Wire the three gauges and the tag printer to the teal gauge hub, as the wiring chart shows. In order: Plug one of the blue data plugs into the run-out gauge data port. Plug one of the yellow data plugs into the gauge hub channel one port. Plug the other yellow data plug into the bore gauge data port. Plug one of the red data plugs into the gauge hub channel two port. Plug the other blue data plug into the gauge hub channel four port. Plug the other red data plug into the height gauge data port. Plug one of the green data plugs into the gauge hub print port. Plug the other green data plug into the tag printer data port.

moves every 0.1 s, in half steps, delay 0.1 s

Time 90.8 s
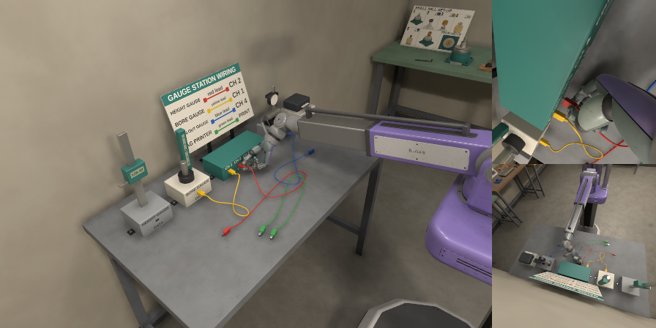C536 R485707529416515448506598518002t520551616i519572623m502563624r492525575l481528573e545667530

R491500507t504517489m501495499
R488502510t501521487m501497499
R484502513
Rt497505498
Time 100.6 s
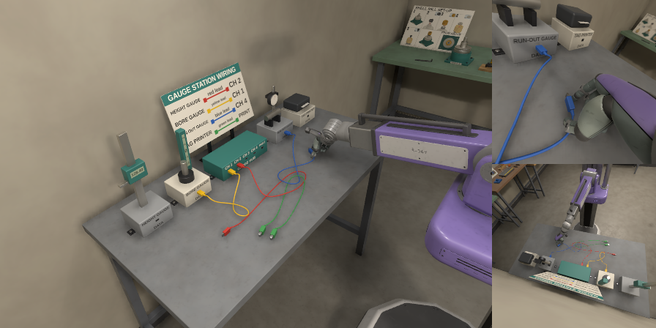C536 R560717556466594506524503597010t515530621i521580623m506530592r492525575l481528573e587664506

R508498507502452501500t501502501
R504496506502462501500t501500501
R502488501505494498500t500498501
R498478495509526493500t500498501
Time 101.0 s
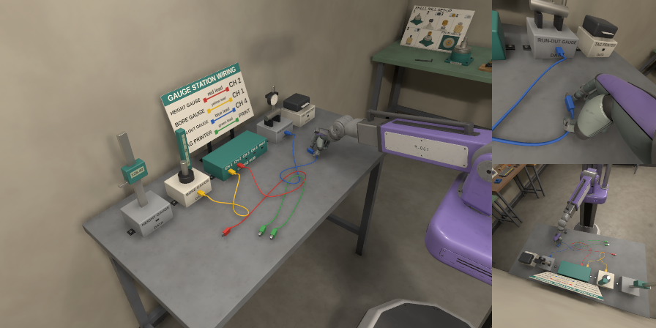C536 R561717558466594497495502600009t515531621i521580623m506531592r492525575l481528573e596664511

R496474492512544490500
R494474493515552489500
R494478493515554489500
R493480495515554489500
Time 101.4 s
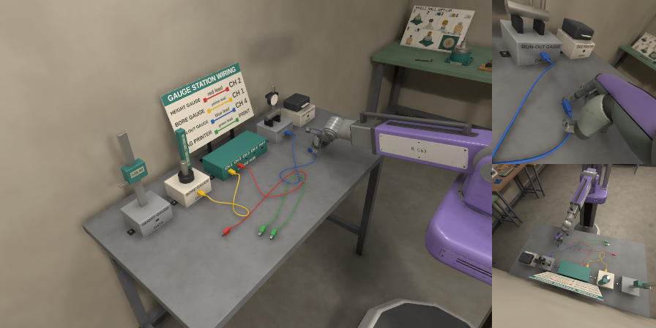C536 R560712557475596514525492597011t515530622i521580623m506531592r492525575l481528573e587661504

R493484495515554489500
R491488495515554489500
R490492492515552489500
R488494491515552489500
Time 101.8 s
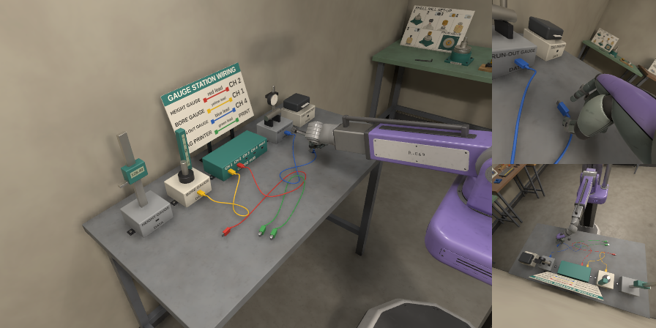C536 R559709556490595530557480580011t515530622i521580623m506530592r492525575l481528573e571662500

R488496491515554489500
R486498491515554489500
R485502490515552489500
R486504491513550488500
